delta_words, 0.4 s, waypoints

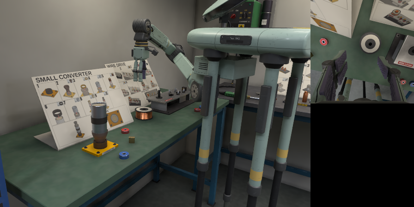R -66 224 1229, -1 100 0, 33 0 95, 66. Base. Camera 449, 1 28 96, 100 -3 0

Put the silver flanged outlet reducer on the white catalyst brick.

R right 45 down 11 away 144 cw 7 B500500500
